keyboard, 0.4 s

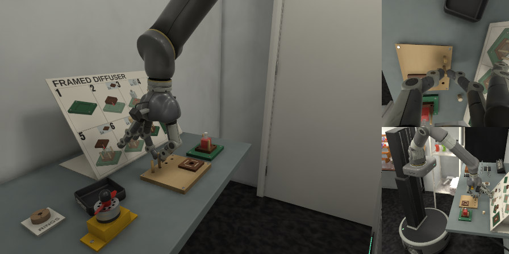R -95 247 528, -9 99 6, -86 -11 50, 1, tips 0 -13 175, 30 114 166, 0 11 177, -30 117 163. Camera 306, -1 31 95, 100 2 0

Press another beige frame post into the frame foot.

> d43 r36 w9 e9 x1 index 0 -5 4 ring 0 -10 6
